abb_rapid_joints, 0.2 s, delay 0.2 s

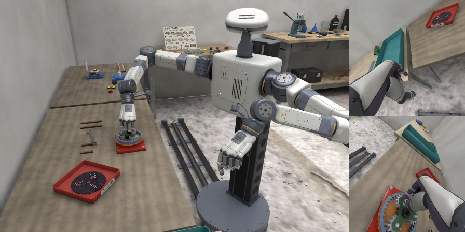R joints 104 70 -117 107 -73 41 153, 512 -277 83, 0 0 -100, 59 81 0, 0, tips 13 40 124, 17 51 124, 6 43 73, -10 41 64, -22 39 58. L joints 63 71 -55 126 64 -75 42, 493 277 163, 0 0 -100, -99 17 0, 32, tips 15 -14 124, 15 -79 126, 6 -43 74, -9 -40 66, -21 -39 60. Torso joints 613. Base. Camera 1109 682 705, -61 -67 -44, -74 67 -1
T_ROB_R: MoveAbsJ [104.2,69.8,-117.2,107.3,-73.0,40.7,153.0], vmax, fine, tool0;
T_ROB_R: g_MoveTo 0.0;
T_ROB_R: Set_thumb [12.9,39.9,123.7];
T_ROB_R: Set_index [16.7,51.5,124.4];
T_ROB_R: Set_middle [6.4,43.5,72.6];
T_ROB_R: Set_ring [-9.6,40.9,64.3];
T_ROB_R: Set_little [-21.6,39.3,58.1];
T_ROB_L: MoveAbsJ [63.3,71.5,-54.8,125.9,64.5,-74.7,42.5], vmax, fine, tool0;
T_ROB_L: g_MoveTo 31.9;
T_ROB_L: Set_thumb [14.6,-14.3,124.4];
T_ROB_L: Set_index [15.0,-79.2,125.6];
T_ROB_L: Set_middle [6.0,-43.2,74.0];
T_ROB_L: Set_ring [-9.5,-40.2,65.8];
T_ROB_L: Set_little [-21.1,-38.9,59.8];
Set_torso [613.0];
Set_base [0.0,0.0,0.0];

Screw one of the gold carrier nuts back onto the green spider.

T_ROB_R: MoveAbsJ [104.3,70.1,-117.3,107.7,-74.0,40.3,154.4], vmax, fine, tool0;
T_ROB_R: Set_thumb [15.0,41.0,123.8];
T_ROB_R: Set_index [16.0,54.8,125.5];
T_ROB_R: Set_middle [6.4,43.5,72.4];
T_ROB_R: Set_ring [-9.6,39.9,65.3];
T_ROB_R: Set_little [-21.5,39.3,58.2];
T_ROB_L: MoveAbsJ [63.4,71.3,-54.9,125.8,64.5,-74.9,42.5], vmax, fine, tool0;
T_ROB_L: g_MoveTo 32.1;
T_ROB_L: Set_thumb [14.8,-13.8,124.9];
T_ROB_L: Set_index [15.0,-79.4,125.7];
T_ROB_L: Set_middle [6.0,-43.3,74.0];
T_ROB_L: Set_ring [-9.5,-40.4,65.7];
T_ROB_L: Set_little [-20.9,-38.9,59.9];
Set_base [-0.1,0.0,0.0];
